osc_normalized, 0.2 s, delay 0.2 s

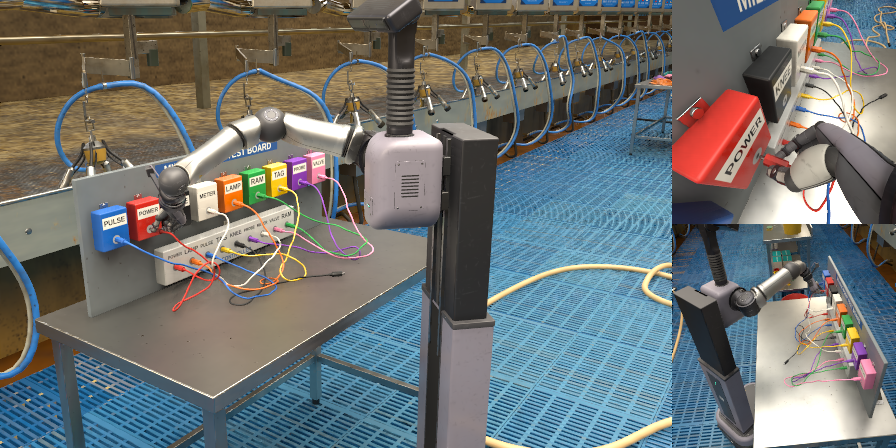R 637 -197 1003, 67 -27 -69, -67 -62 -41, 2, tips 12 29 104, 13 50 105, 6 38 53, -8 36 47. Base. Camera 462 1507 1530, -16 -94 -30, -99 17 0

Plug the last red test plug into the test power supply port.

[0.012, -0.007, 0.003, 0.000, 0.000, 0.000, 1.00, 0.000, 0.000, 0.000, 0.000, 0.000, 0.000, 0.000, 0.000, 0.000, 0.000, 0.000, 0.000, 0.000, 0.000, 0.000]
